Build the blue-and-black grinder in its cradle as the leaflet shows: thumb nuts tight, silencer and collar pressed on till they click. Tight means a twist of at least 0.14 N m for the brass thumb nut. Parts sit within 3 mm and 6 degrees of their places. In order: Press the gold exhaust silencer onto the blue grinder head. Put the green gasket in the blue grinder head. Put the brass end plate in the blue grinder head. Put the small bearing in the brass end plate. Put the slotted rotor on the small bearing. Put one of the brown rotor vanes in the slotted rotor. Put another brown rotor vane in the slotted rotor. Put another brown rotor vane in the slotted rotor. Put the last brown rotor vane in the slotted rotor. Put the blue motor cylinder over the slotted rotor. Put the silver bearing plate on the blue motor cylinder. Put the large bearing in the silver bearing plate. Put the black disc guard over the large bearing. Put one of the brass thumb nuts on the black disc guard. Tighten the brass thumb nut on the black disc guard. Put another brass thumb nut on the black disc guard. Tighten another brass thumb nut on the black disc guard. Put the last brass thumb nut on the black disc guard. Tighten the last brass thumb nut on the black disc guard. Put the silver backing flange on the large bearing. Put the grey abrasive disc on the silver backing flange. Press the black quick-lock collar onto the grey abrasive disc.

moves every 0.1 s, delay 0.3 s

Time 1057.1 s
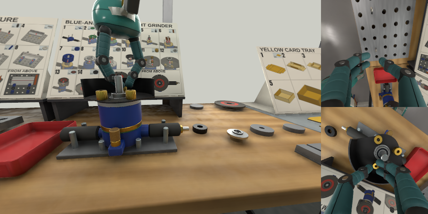C516 R477501314500600500420500440006t500488646i512511647m488511647e550452306 L376486281500600500507500600019t500519645i512482646m488482647e360442210 E494516

R501503498499550499500i500501500
R501499499500532499500
R500495500500509500500m500498499
R501495501500482500500m500497499
R501497502500459500500
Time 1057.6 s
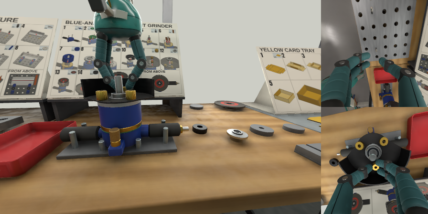C516 R477502314500600500400500509008t500487646i512511647m488513647e550450306 L376486281500600500507500600019t500519645i512482646m488482647e360442210 E494516

R500500502500449500500e498505501
R499501501500451500500
R499500500500469500500
R500500500500489500500m500500501
hold
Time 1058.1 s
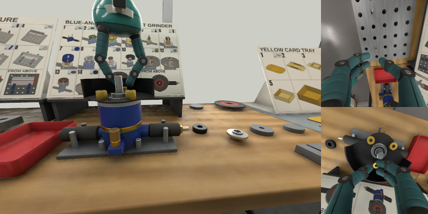C516 R477500314500600500411500455006t500488646i512512647m488511646e550450306 L376486281500600500507500600019t500519645i512482646m488482647e360442210 E494516

hold
R501500500501512503500t500494500i500505500m500506500
R501500500503523505500e511497500
R501500499504526506500t500495500
R500500499504523505500m500502500
